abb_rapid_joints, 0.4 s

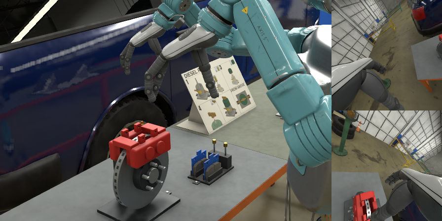R joints 87 25 -50 92 52 -104 44, 555 -143 513, 0 0 -100, 100 7 0, 89, tips 15 -6 124, 24 96 126, 6 100 125. L joints 102 63 -47 107 83 -110 39, 420 343 608, 0 0 -100, -100 0 0, 96, tips 15 12 123, 21 -106 124, 4 -106 125. Torso joints 411. Base. Camera 377 1236 923, 8 -93 -36, -100 -7 -4
T_ROB_R: MoveAbsJ [87.5,25.3,-49.8,91.6,52.5,-103.8,43.8], vmax, fine, tool0;
T_ROB_R: g_MoveTo 88.7;
T_ROB_R: Set_thumb [15.3,-6.0,124.1];
T_ROB_R: Set_index [23.8,95.5,125.7];
T_ROB_R: Set_middle [6.1,100.0,125.3];
T_ROB_L: MoveAbsJ [102.0,62.6,-46.6,107.2,82.7,-110.3,38.5], vmax, fine, tool0;
T_ROB_L: g_MoveTo 96.0;
T_ROB_L: Set_thumb [15.2,12.0,123.1];
T_ROB_L: Set_index [21.2,-105.7,124.2];
T_ROB_L: Set_middle [4.1,-106.2,125.3];
Set_torso [410.6];
Set_base [0.0,0.0,0.0];

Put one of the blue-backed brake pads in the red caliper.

T_ROB_R: MoveAbsJ [78.8,37.6,-45.2,101.7,63.3,-95.6,28.5], vmax, fine, tool0;
T_ROB_R: g_MoveTo 52.3;
T_ROB_R: Set_thumb [15.3,15.9,124.4];
T_ROB_R: Set_index [23.8,77.9,125.5];
T_ROB_R: Set_middle [6.1,80.5,125.3];
T_ROB_L: MoveAbsJ [102.1,62.5,-46.6,107.2,82.7,-110.4,38.5], vmax, fine, tool0;
